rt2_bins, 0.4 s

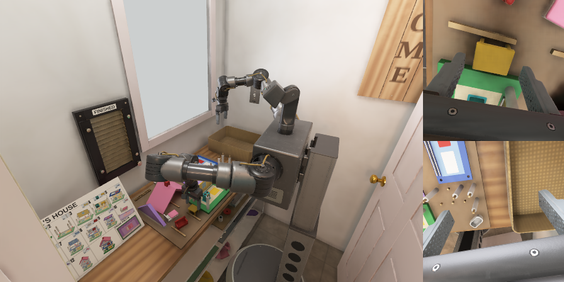R 565 -387 341, 0 0 -100, 0 -100 0, 110. L 435 194 73, 0 0 -100, 100 -7 0, 70. Base. Camera -81 851 924, 45 -75 -48, -86 -51 -1

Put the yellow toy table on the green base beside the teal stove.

0 128 128 128 128 128 128 0 127 128 126 128 128 128 92 128 128 128
